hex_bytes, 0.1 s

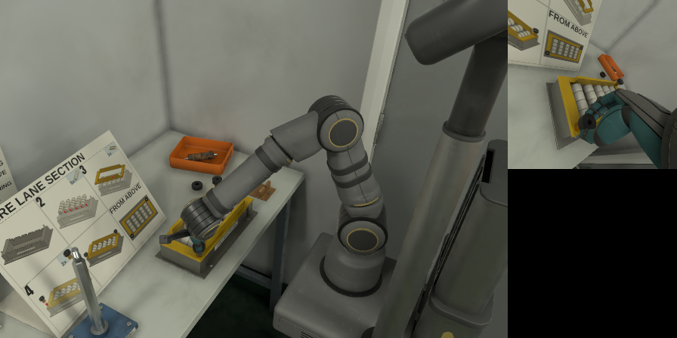R -114 732 701, 0 100 0, -11 0 99, 20, tips 10 23 104, 20 56 105, 5 56 105. Base. Camera 1582, 2 58 82, 100 -3 0

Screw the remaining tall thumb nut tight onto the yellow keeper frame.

80A7FC801802802890EDD800800800800800800800800800800800800
